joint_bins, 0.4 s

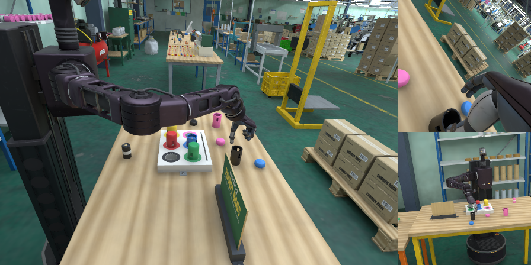R joints 91 56 -91 84 80 -55 19, 601 -276 956, -1 1 -100, 98 21 -1, 56, tips 12 5 105, 20 73 105, 6 73 105, -8 33 54, -18 33 50. Torso joints 623. Base. Camera 254 -876 1343, 27 83 -48, 96 -27 7

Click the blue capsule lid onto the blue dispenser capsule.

110 88 134 31 149 145 83 178 128 128 128 128 128 128 128 128 128 128 129 129 128 128 128 128 128 128 128
